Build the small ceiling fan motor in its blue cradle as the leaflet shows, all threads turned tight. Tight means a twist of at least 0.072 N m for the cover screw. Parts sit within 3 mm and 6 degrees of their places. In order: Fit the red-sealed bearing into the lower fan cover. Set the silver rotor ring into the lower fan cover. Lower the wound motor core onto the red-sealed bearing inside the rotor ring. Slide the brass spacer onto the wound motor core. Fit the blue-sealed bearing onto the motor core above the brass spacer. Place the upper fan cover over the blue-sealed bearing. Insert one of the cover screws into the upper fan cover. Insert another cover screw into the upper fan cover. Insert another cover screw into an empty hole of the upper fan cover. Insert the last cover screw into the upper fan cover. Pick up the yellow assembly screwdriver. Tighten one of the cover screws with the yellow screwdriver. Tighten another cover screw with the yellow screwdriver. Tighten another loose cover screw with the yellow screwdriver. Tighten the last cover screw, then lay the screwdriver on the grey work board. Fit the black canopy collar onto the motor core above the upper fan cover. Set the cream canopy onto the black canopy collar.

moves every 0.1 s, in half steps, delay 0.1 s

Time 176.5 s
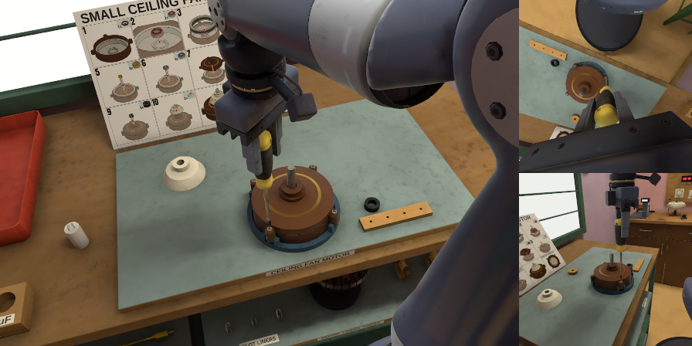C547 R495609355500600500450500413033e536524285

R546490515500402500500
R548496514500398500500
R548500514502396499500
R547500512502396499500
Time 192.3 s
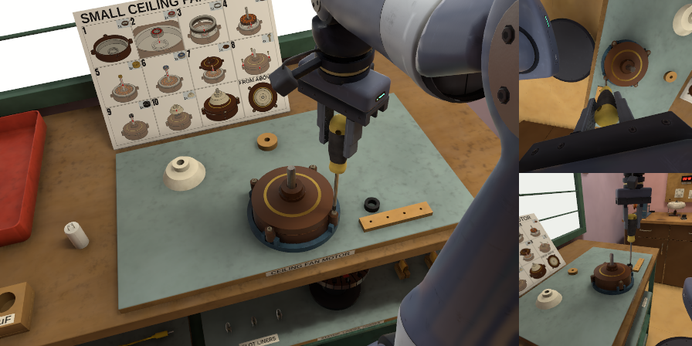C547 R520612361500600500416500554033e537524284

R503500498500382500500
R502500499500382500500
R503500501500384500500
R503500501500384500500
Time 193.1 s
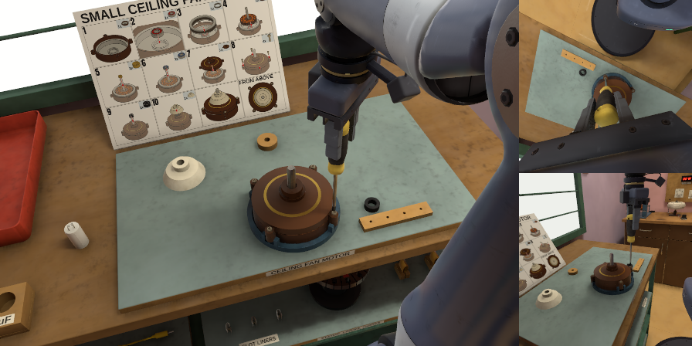C547 R521612361500600500463500407033e537524283

R502500503500380500500
R501500502500384500500
R498498501500384500500
R498498501500382500500
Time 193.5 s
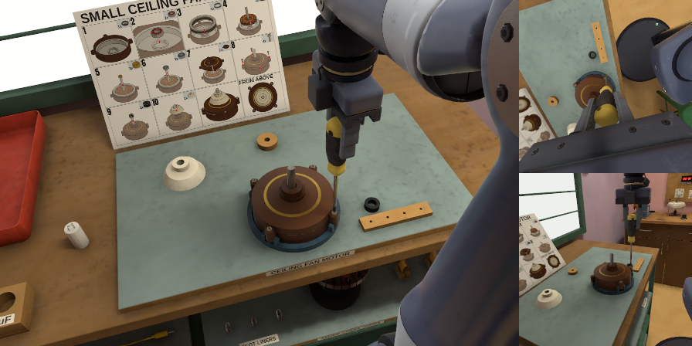C547 R521612362500600500549500413033e537524284

R499500503500382500500
R499500503500382500500
R498500501502390499500
R499504498502432499500
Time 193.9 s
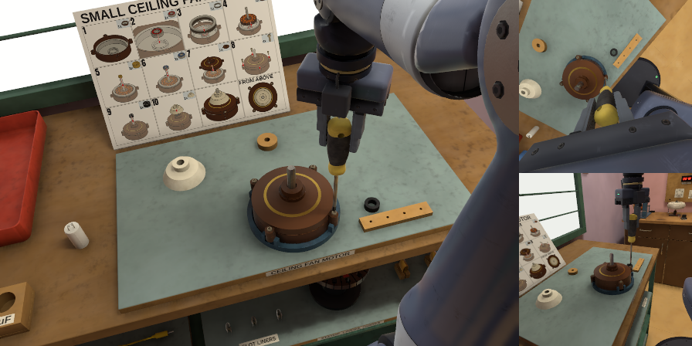C547 R521612362500600500598500481033e537524284

R502508499500474500500
R503508501
R500506500
R500502500500500500500
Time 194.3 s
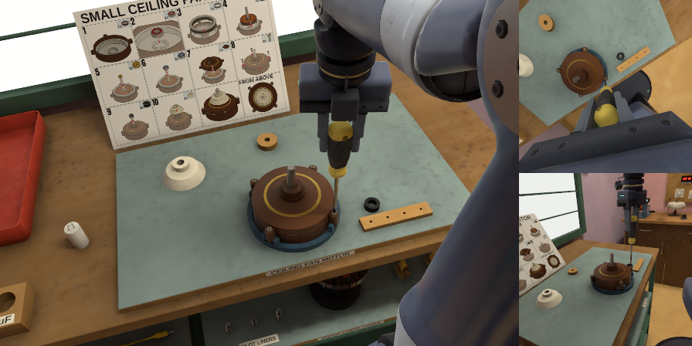C547 R521613362500600500600500492033e537524285

hold
hold
R502502499500550500500
R502504499500600500500
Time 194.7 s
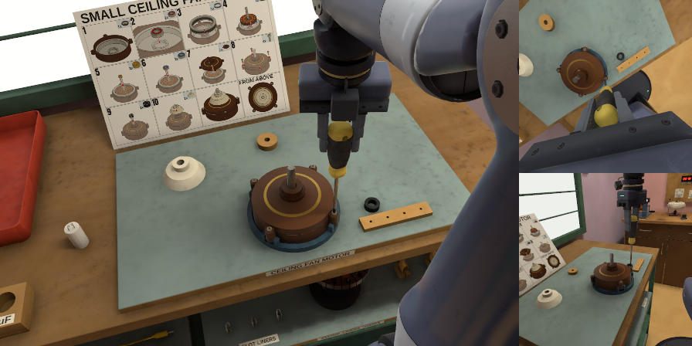C547 R521613362500600500598500478033e537524285

R502504499500616500500
R502502499500620500500
R502502499501622502500
R501504497501620502500
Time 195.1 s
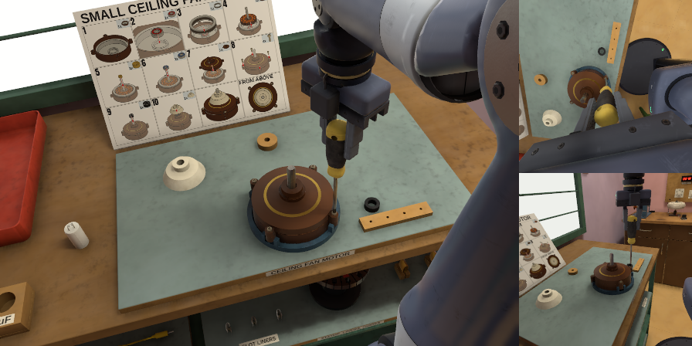C547 R521613362500600500546500411033e537524284

R501502497501620502500
R501502497499618503500
R499502498499618503500
R499502498499620503500
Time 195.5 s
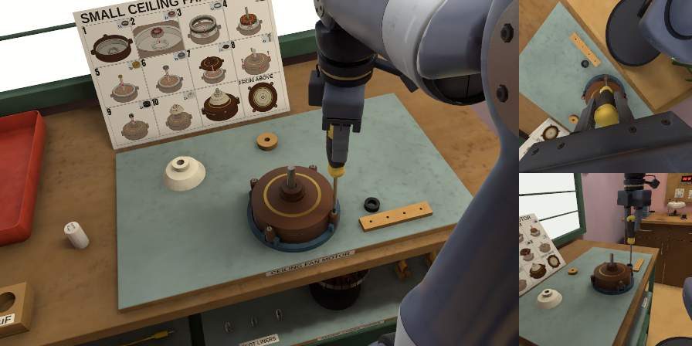C547 R521613361500600500459500409033e537524284

R499502498501618502500
R497502499501618502500
R497502499500618500500
R497502499499620503500
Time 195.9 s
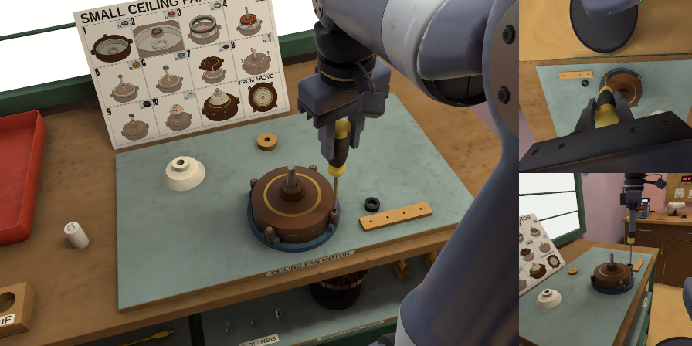C547 R521613361501600500403501474033e537524284

R498502501501618502500
R498504501501618502500
R498502501501620502500
R498502501501620502500
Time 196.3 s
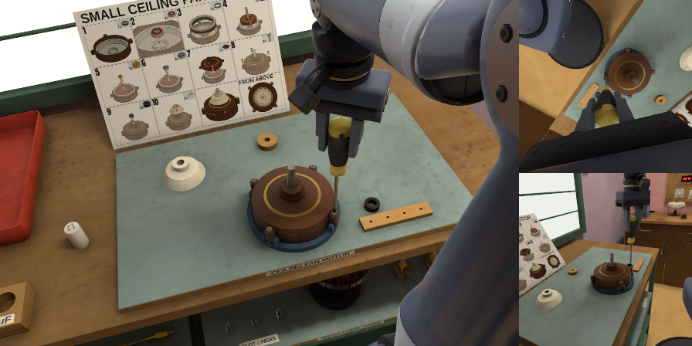C547 R520613361500600500418500558033e537524284

R499502503501620502500
R499502503501618502500
R499502503501618502500
R499502503501610502500
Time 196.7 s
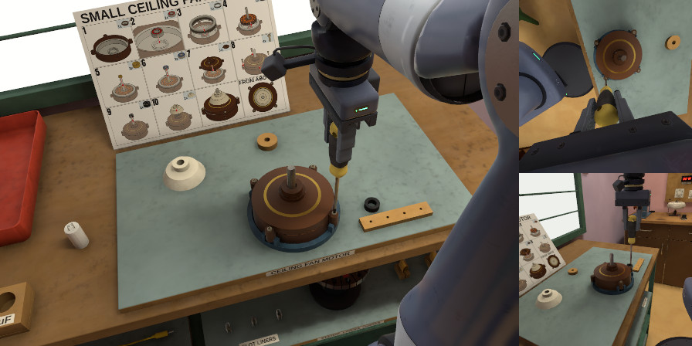C547 R520613362500600500494500600033e537524284

R501496502500568500500
R501488502500518500500
R500488500500456500500
R501494497500406500500
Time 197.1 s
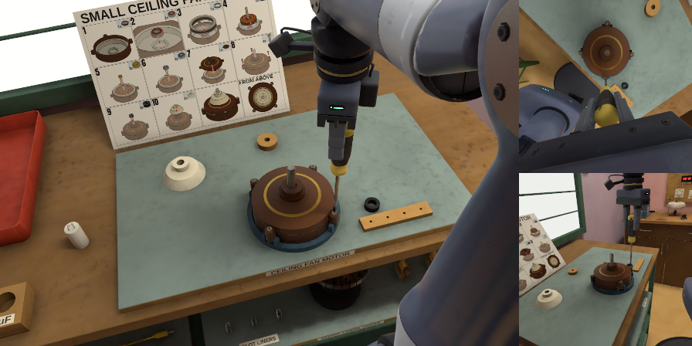C547 R520612362500600500509500600033e537524284

R501500497500386500500
R501500497500384500500
R502500499500382500500
R503498498500380500500
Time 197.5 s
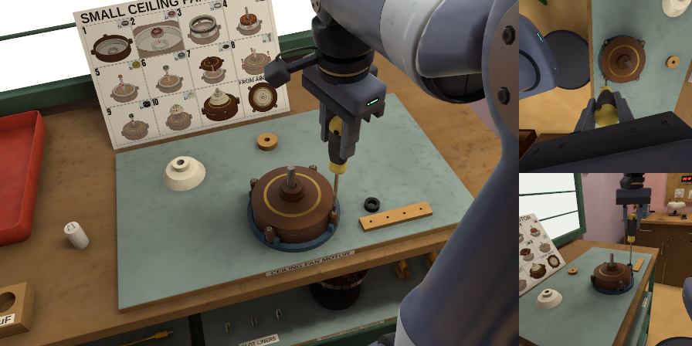C547 R520612361500600500430500571033e537524284

R503500498499384498500
R502500499499384498500
R503500501500380500500
R503498501500382500500
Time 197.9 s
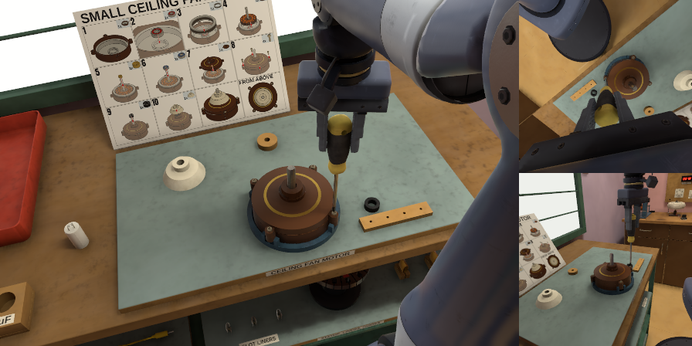C547 R521612361500600500400500490033e537524284

R503498501502384499500
R503500501502382499500
R503500501499382498500
R501500502499382498500
